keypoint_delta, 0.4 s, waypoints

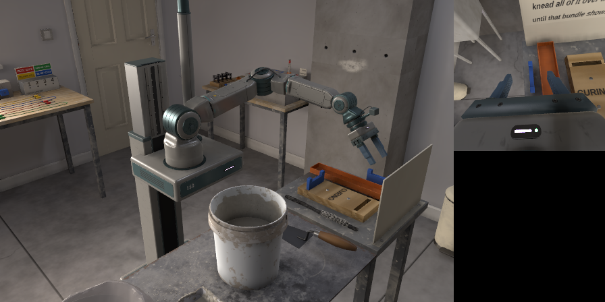R 514 604 1218, 47 74 -48, -72 1 -69, 75. Base. Camera 1567, -1 42 91, 100 2 0

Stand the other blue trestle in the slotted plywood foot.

R508546488464500467535500534 B500500500
